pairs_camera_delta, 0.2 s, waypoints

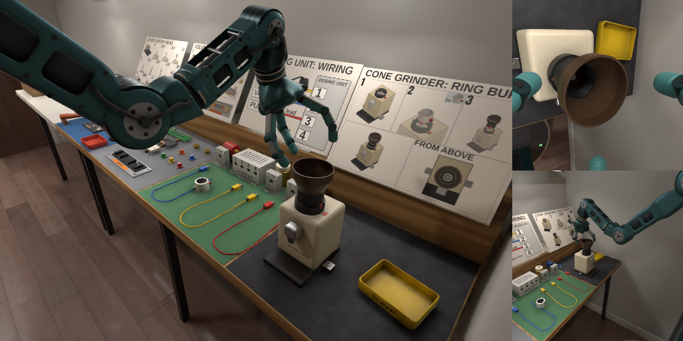R 96 -46 616, 43 89 13, 18 6 -98, 110, tips 0 -63 152, 55 32 152, -55 31 152. Base. Camera 1355, -1 -87 -49

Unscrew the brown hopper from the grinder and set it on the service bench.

position x=+8 y=+4 z=+7 rotation rx=-8.5 ry=-5.7 rz=+6.2 grip=+1 thumb thumb_x=+0 thumb_y=+0 thumb_z=+0 index index_x=+0 index_y=+0 index_z=+0 middle middle_x=+0 middle_y=+0 middle_z=+0 | base forward=+0 left=+0 turn_left=+0.0
